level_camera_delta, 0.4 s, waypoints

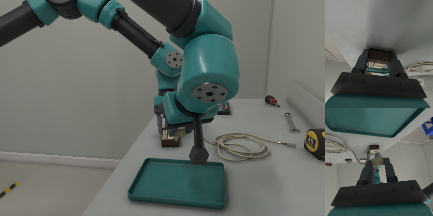R 27 197 505, -22 71 67, -95 0 -31, 29. L 12 296 727, -2 90 -44, 100 1 -3, 50. Camera 319, -1 30 96, 100 4 0

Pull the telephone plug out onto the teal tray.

R503542459500485500471 L500500500500500500490
